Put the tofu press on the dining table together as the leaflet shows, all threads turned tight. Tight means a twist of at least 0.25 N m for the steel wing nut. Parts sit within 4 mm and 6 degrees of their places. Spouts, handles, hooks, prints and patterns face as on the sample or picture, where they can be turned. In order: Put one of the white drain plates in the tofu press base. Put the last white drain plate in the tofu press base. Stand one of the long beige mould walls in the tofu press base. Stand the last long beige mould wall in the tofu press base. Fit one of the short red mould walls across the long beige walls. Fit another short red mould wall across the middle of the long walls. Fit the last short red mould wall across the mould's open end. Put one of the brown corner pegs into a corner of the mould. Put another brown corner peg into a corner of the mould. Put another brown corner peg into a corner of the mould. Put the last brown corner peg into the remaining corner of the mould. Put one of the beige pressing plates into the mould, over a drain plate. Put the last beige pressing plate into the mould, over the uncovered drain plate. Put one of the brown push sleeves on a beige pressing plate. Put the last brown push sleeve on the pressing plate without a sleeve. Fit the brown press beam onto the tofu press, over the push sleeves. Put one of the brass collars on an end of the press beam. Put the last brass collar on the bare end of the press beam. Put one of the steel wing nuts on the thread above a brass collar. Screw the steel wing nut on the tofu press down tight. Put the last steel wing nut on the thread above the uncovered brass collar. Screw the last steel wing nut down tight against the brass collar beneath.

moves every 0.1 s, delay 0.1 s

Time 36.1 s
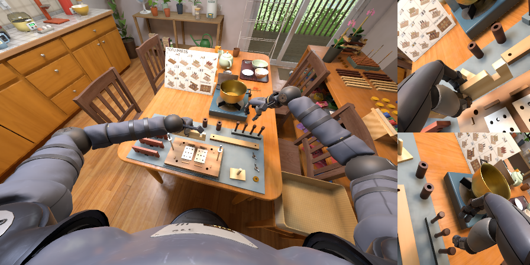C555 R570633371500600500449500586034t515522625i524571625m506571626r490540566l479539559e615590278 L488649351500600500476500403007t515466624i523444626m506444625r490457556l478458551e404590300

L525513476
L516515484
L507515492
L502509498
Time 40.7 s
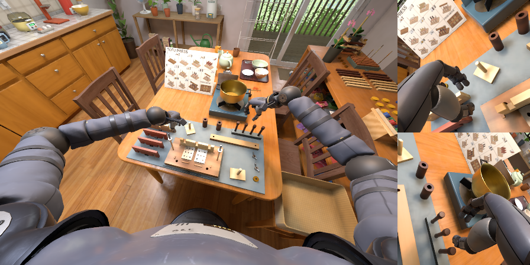C555 R570633371500600500449500586034t515522625i524571625m506571626r490540566l479539559e615590278 L467645362500600502475502403033t515477624i524429626m507429625r490460566l479461559e394584295

L459506527499500500500
L459508527
L460510526
L465514522
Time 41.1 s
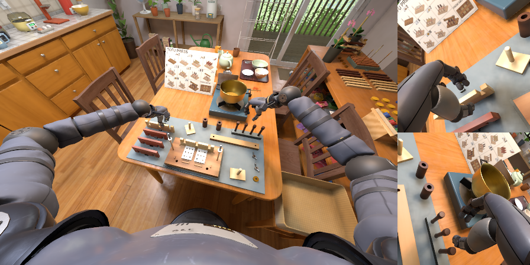C555 R570633371500600500449500586034t515522625i524571625m506571626r490540566l479539559e615590278 L449648374500600500475500403033t515477624i524429626m507430625r490460566l479461559e389580293

L472516518
L483517510e504502504
L493516504
L498509501
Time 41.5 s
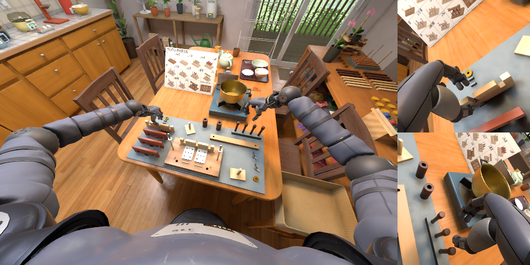C555 R570633371500600500449500586034t515522625i524571625m506571626r490540566l479539559e615590278 L438655380500600500475501403033t515477624i524429626m507430625r490460566l479461559e390581293

L500503500
hold
hold
L500511500499500500500t500497500i500505500m500504500
L500522500t500496500m500505500
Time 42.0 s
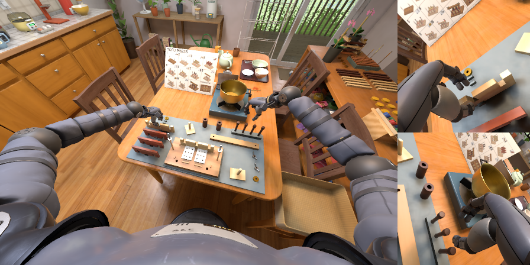C555 R570633371500600500449500586034t515522625i524571625m506571626r490540566l479539559e615590278 L438657380500600501475501403033t515477624i524429626m507430625r490460566l479461559e390582293

L500527500i500506500m500505500
L499524500500499501500t500496500i500506500m500505500
L499515500i500506500m500505500
Lt500497500i500506500m500505500
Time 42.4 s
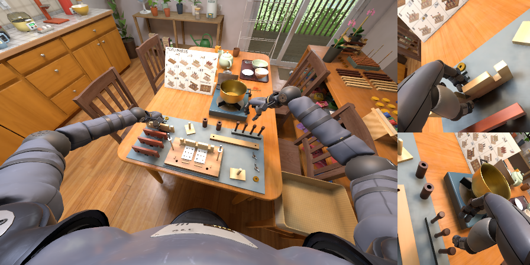C555 R570633371500600500449500586034t515522625i524571625m506571626r490540566l479539559e615590278 L438667380500600500475499403023t515473624i524436626m507435625r490460566l479461559e394586294

Lt500497500i500506500m500505500
Lt500496500i500506500m500505500
Lt500496500i500501499m500505500
Lt500496500m500501500
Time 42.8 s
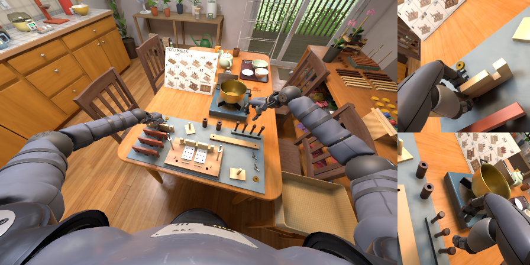C555 R570633371500600500449500586034t515522625i524571625m506571626r490540566l479539559e615590279 L438668381499600500476500403013t515470624i524442626m507441626r490460566l479461559e394587294

Lt500496500
Lt500498500i499502500m499503499
Lt501493498i499506499m499507497r500500499l500500499
R500500500 Lt501487496i498509498m499510496r500500497l500500497
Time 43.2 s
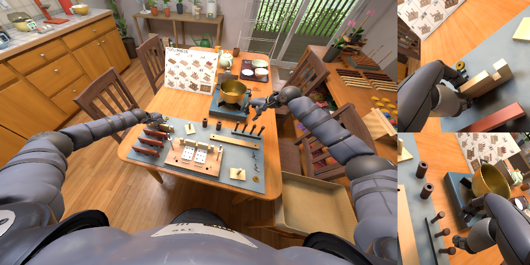C555 R570633371500600500449500586034t515522625i524571625m506571626r490540566l479539559e614590279 L438668381499600500476500403010t515467624i524442625m507442626r490460566l479461559e394587294

Lt501485494i498509496m499510495l501500497
Lt501484494i498509497m500510496r500500497
L500498499r500500497l501499498
L501489499l500500498
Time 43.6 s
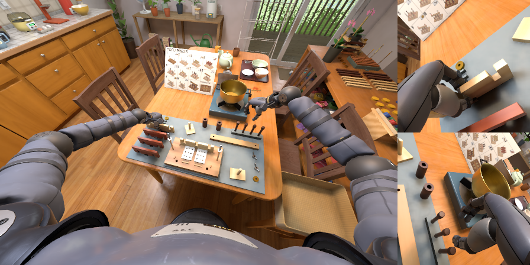C555 R570633371500600500449500586034t515522625i524571625m506571626r490540566l479539559e614590278 L438668380500600500476500403007t515466624i523444625m506444625r490460563l479461556e394587294

L502478497r500500497l500500498
L508467490r500499497l500500498
L516462482
L522461476i499508497r500499498l500499498e486484494
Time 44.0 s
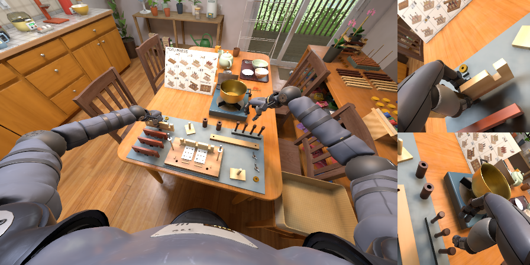C555 R570633371500600500449500586034t515522625i524571625m506571626r490540566l479539559e615590278 L440660378500600500476500403007t515466624i523444625m507444626r490460559l479460554e391584292

L525461472e488484495
L527462470
L528464469r500499499l500499499
L528464469
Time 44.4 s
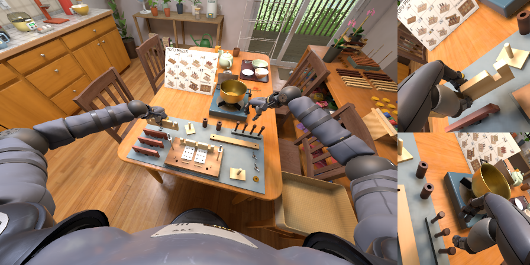C555 R570633371500600500449500586034t515522625i524571625m506571626r490540566l479539559e615590278 L450643367499600500476500403007t515466624i524444625m507444626r490459558l478459552e386578290

L529464468
L529465468r500499499
L530466468
L531469467e511492514
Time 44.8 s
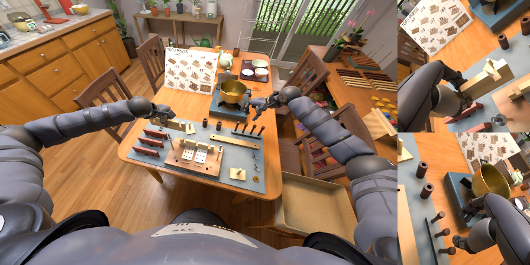C555 R570633371500600500449500586034t515522625i524571625m506571626r490540566l479539559e615590278 L463627353499600500476500403007t515466624i524444625m507444626r490458557l478458551e385575291

L531472466
L532479464
L532488464
L529500468
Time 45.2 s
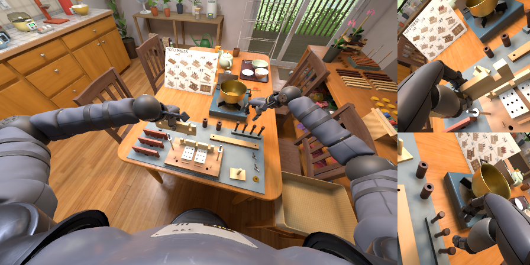C555 R570633371500600500449500586034t515522625i524571625m506571626r490540566l479539559e615590278 L476616338500600500476500403007t515466624i524444625m507444626r490458556l478458551e391573297

L525514472500499500500
L521529476e520520508
L517541480499500500500e516524502
L512549486e511527495
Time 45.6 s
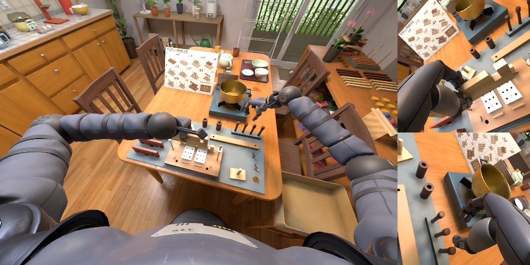C555 R570633371500600500449500586034t515522625i524571625m506571626r490540566l479539559e614590278 L488621325499600500477500403007t515466624i524444625m507444626r490458556l478458551e401579303

L508552490e507527491
L504551493e504525489
L502547496e502522489
L501538498e502516491
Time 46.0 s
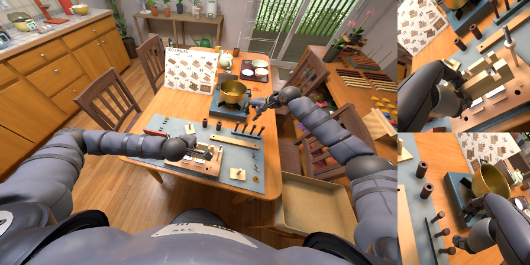C555 R570633371500600500449500586034t515522625i524571625m506571626r490540566l479539559e615590278 L492644320499600499476499403007t515466624i524444625m507444626r490458556l478458551e405591300

L500528499e502511494
L500515500
L500505500
hold
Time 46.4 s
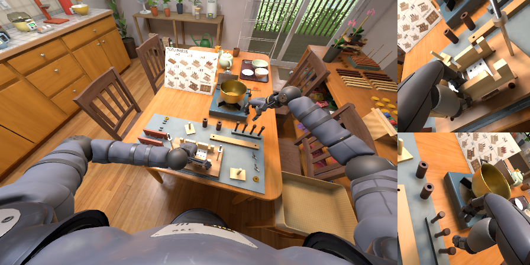C555 R570633371500600500449500586034t515522625i524571625m506571626r490540566l479539559e615590278 L492656320499600499476499403007t515466624i524444625m507444626r490458556l478458551e406596297

hold
L500499500501500500500
L500501499503500500500
L500503498504499500500
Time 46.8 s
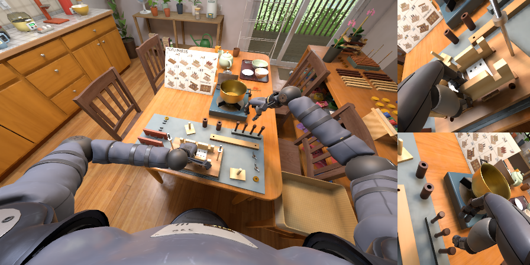C555 R570633371500600500449500586034t515522625i524571625m506571626r490540566l479539559e615590278 L492656320499600501476501403007t515466624i524444625m507444626r490458556l478458551e406597297

L500504499
L500504500t502484495m498510495r499499499
L500503501
L500501502500500499500
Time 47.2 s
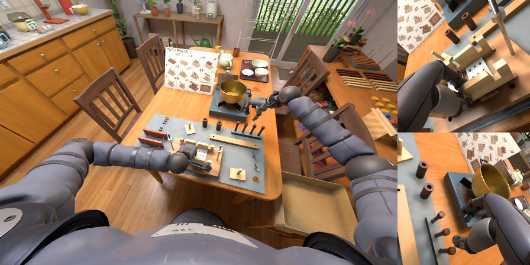C555 R570633371500600500449500586034t515522625i524571625m506571626r490540566l479539559e615590278 L492658320499600503477503403007t515466624i524444625m507444626r490457556l478458551e406598296

L500500502
L499501501500500498500
L498501500
L498501500
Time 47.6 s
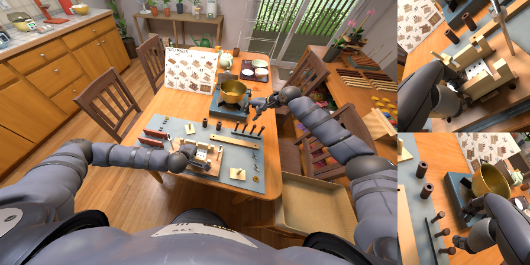C555 R570633371500600500449500586034t515522625i524571625m506571626r490540566l479539559e615590278 L492659320501600503477504403007t515466624i524444625m506444626r490457556l478458551e405598295

L499501500500500501500
L500503499
L500504499501500501500
L500504499501500501500
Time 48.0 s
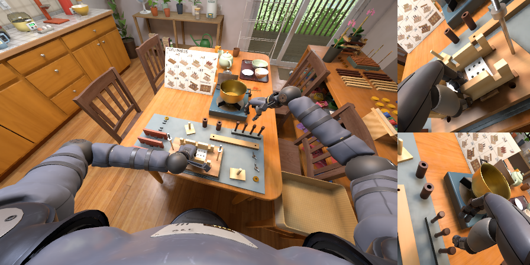C555 R570633371500600500449500586034t515522625i524571625m506571626r490540566l479539559e614590278 L492660320501600504477504403007t515466624i524444625m506444626r490457556l478458551e405599295

hold
hold
hold
Lt500491498i499504499m500505498
L500499500t501500500i500501500m500501500
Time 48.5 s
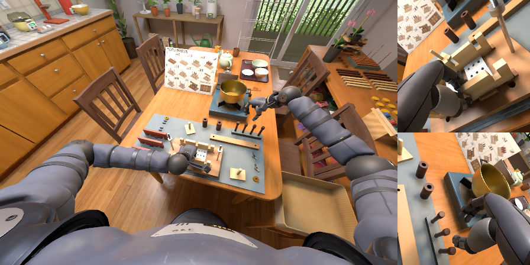C555 R570633371500600500449500586034t515522625i524571625m506571626r490540566l479539559e615590278 L492661320500600504477504403007t515466624i524444625m506444626r490457556l478458551e406599295

L500498500t500501500i500498500m500498500
L500498500t500502500i500497500m500497500
L500497500t500503500i500496500m500496500
L500494500t500507500i500491500m500490500r500501502l500500502
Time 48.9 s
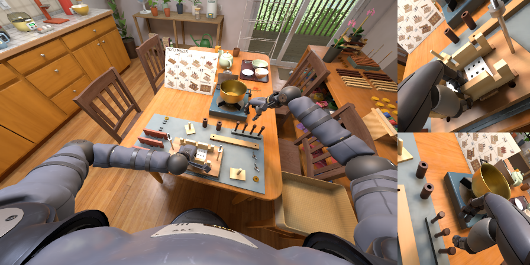C555 R570633371500600500449500586034t515522625i524571625m506571626r490540566l479539559e615590278 L492660320500600504477504403012t515469625i524442626m506442626r490457556l478458551e406599295

L500485500t500508500i500490500m500489500r501503503l500500503
L500475500t500505500r500501505l501502505e499488507
L499470502r500501503l501501503e499485509
L498470505499500500500i500498500m500499499r500499505l500501502e497485508
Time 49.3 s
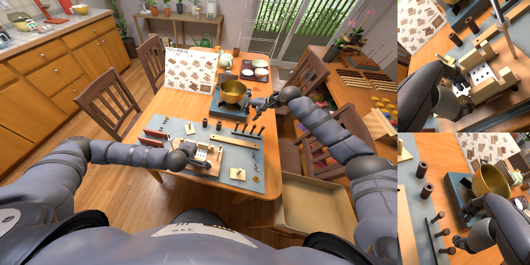C555 R570633371500600500449500586034t515522625i524571625m506571626r490540566l479539559e615590278 L492652320500600504477504403030t515476625i524432626m506431626r490459560l478460555e405597297

L495473515498500500500r500501505l500500502e494483507
L490477527498500501500r500501505e491479506
L484482537497500501500
L480486542496501501500l501500501
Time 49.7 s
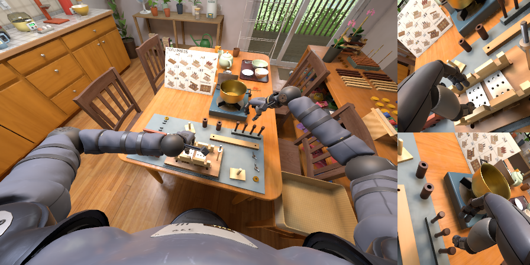C555 R570633371500600500449500586034t515522625i524571625m506571626r490540566l479539559e615590278 L489641329499600502477501403031t515476625i524431626m506431625r490460565l478460557e403589300

L475490543495501501500
L471494542495500501500l500500501
L466497539496500501500l500501501
L463498535496500500500e485484494
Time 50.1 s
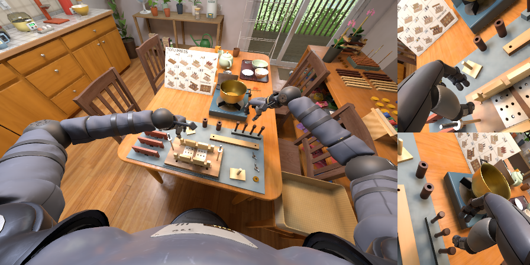C555 R570633371500600500449500586034t515522625i524571625m506571626r490540566l479539559e615590278 L477637347498600494476494403031t515476625i524431626m506430625r490460566l478460558e396580299

L460500531496500500500
L457503527496500501500l501500501
L455506522495500501500
L455510518495500501500
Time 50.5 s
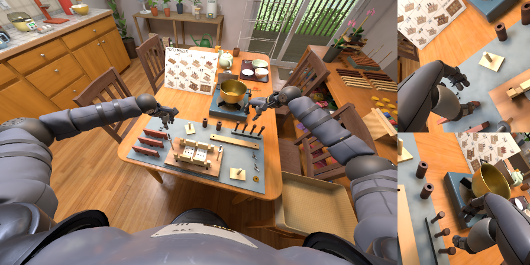C555 R570633371500600500449500586034t515522625i524571625m506571626r490540566l479539559e615590278 L458638360497599487476487404031t515476625i524431626m506430625r490460566l479461559e390574296

L456515514496501501500
L458521510497501501500
L466527506498500501500e495503493
L476530503e499505497
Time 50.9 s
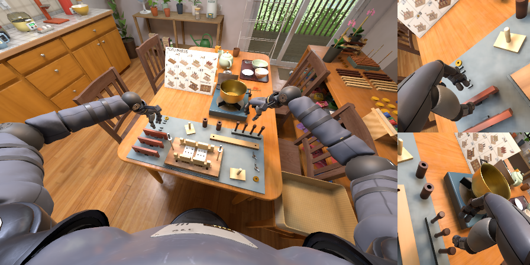C555 R570633371500600500449500586034t515522625i524571625m506571626r490540566l479539559e615590278 L439645365496598481476481405031t515476625i524431626m506430625r490460566l479461560e386574291

L488528501499500501500
L496522500
L500512499
L500504499
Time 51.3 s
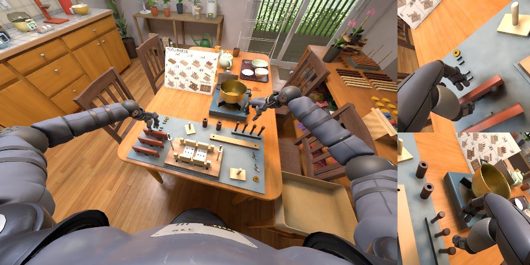C555 R570633371500600500449500586034t515522625i524571625m506571626r490540566l479539559e615590278 L434657365495598479476479405031t515476625i524431626m506430625r490460566l479461560e386577291

hold
hold
L500506500t500495500i500505500m500504500
L499514501t500494500i500506500
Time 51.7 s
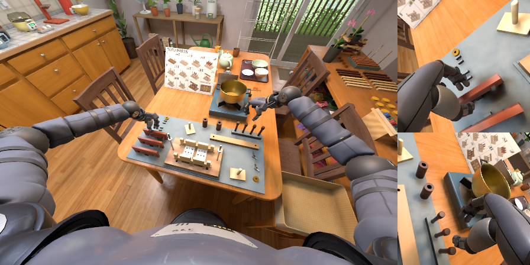C555 R570633371500600500449500586034t515522625i524571625m506571626r490540566l479539559e615590278 L434657366495598480476479405031t515476625i524431626m506431625r490460566l479461560e386578291

L499517501i500506500m500504500
L500515500t500495500i500506500m500504500
L500509500t500495500i500506500m500504500
Lt500495500i500506500m500504500
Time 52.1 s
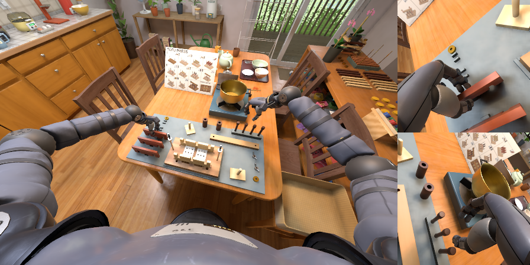C555 R570633371500600500449500586034t515522625i524571625m506571626r490540566l479539559e615590278 L434664366495598480476479405017t515469625i524438626m506436625r490460566l479461560e388581291

Lt500495500i500506500m500505500
Lt500499499i500503499m500505500
Lt500500499i500501499m500505500
Lm500505500
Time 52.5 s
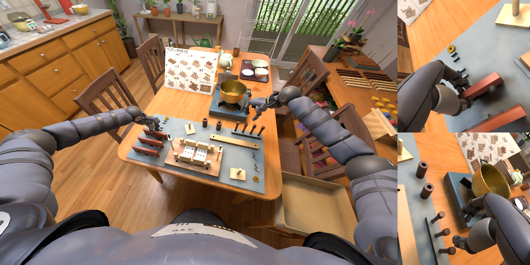C555 R570633371500600500449500586034t515522625i524571625m506571626r490540566l479539559e615590278 L434664366495598480476479405011t515467625i524442626m506441625r490460566l479461560e388581291

Lt500493498i499504499m500501499
Lt501485496i498508498m500502498r500500498l500500498
Lt502479493i498511496m500506496r500500497
Li498511496m499508496l501500497
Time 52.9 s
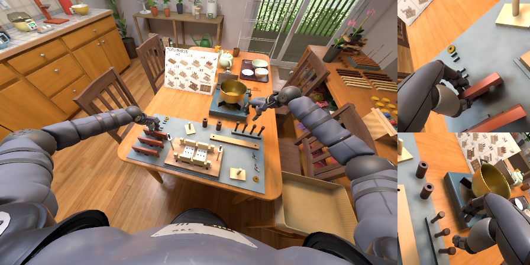C555 R570633371500600500449500586034t515522625i524571625m506571626r490540566l479539559e615590278 L434664366495598480476479405009t515466624i524443626m506442625r490460565l479461559e388581291

L499498500t502482494r500500497
L500488500r500500497l501500498
L502476500500502500500m500508496l500500498
L511468500500507500500r500500497l500500498
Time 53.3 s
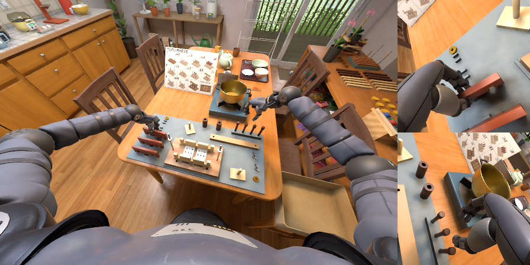C555 R570633371500600500449500586034t515522625i524571625m506571626r490540566l479539559e615590278 L434661366495598480476479405007t515465624i524443626m506442625r490460562l479461556e388580291

L521464501500513500500
L530463500500519500500i497511496r500499497l500499498e505486511
L537465499500524500500e508486513
L540468495500528500500
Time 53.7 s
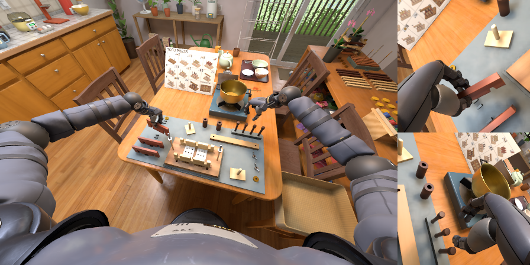C555 R570633371500600500449500586034t515522625i524571625m506571626r490540566l479539559e615590278 L444645366490598482455480413007t515465624i524443626m506442625r490460559l479460553e388575293

L540469490499530500500t503482494r500499498l500499498
L539471485499532500500
L536473481500533500500
L532476475500533500500t503483494r499499499l500499499
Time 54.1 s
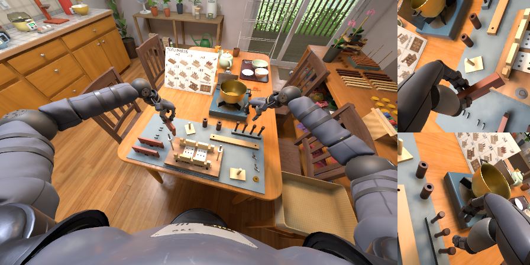C555 R570633371500600500449500586034t515522625i524571625m506571626r490540566l479539559e615590278 L461632361482598488420479444007t515465624i523443626m506442625r490459557l478459551e393571299

L529479470500533499500
L525485465499532500500e506494506
L521492463499531500500r500498499
L515503465499527500500
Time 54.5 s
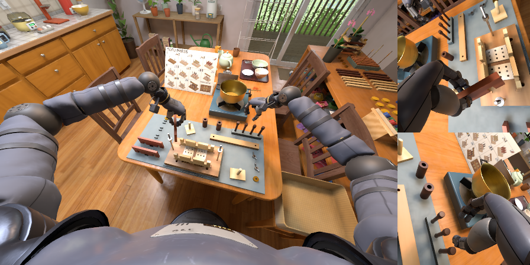C555 R570633371500600500449500586034t515522625i524571625m506571626r490540566l479539559e615590278 L474624348479598498403479489007t515465624i523443626m506442625r490458556l478458551e396568303

L511513470500521500500
L507524477500515500500
L504530484499510500500
L501529491499505500500
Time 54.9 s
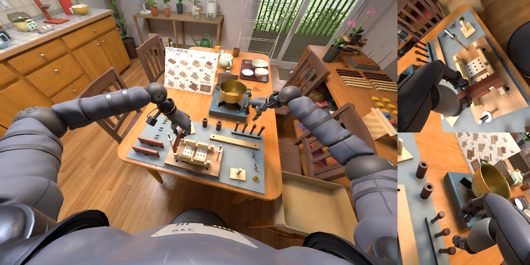C555 R570633371500600500449500586034t515522625i524571625m506571626r490540566l479539559e615590278 L478631336479598504404479518007t515465624i523443626m506442625r490457555l478458551e397572303

L500523497500502499500
L500513499
L500504499500500500500
L500500500
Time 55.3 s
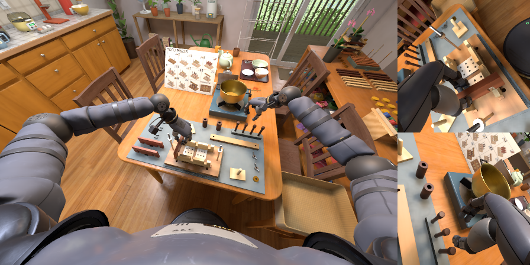C555 R570633371500600500449500586034t515522625i524571625m506571626r490540566l479539559e615590278 L479640335480598505404480521007t515465624i523443626m506442625r490457555l478458551e398577302

hold
L500500501500500499500
L499501502498499495500
L498502502496498491500
L498504501497499493500e495503495
